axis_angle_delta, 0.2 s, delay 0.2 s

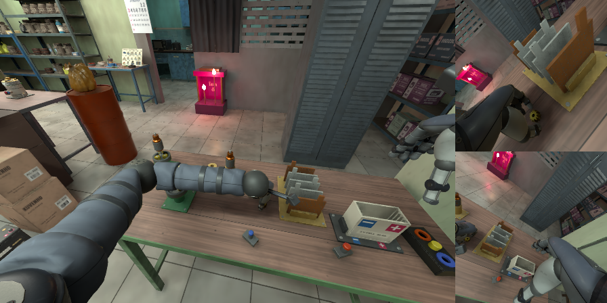R 450 -206 338, 0 0 -100, 100 0 0, 96, tips 15 -12 123, 21 106 124, 4 106 125, -13 107 122, -28 104 102. L 544 36 19, 0 0 -100, -99 14 0, 20, tips 15 -22 125, 15 -72 126, 7 -43 74, -10 -40 66, -21 -39 60. Camera 132 30 540, 76 28 -59, 34 -94 0

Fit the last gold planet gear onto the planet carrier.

right position: 0.0 0.0 0.0
left position: 0.0 -0.1 0.0; rotation: 0.00 0.01 -1.00 0.5; gripper: 0.7; thumb: 0.0 -1.0 0.0; index: 0.0 1.0 0.0; middle: 0.0 0.0 0.0; little: 0.0 0.0 0.0
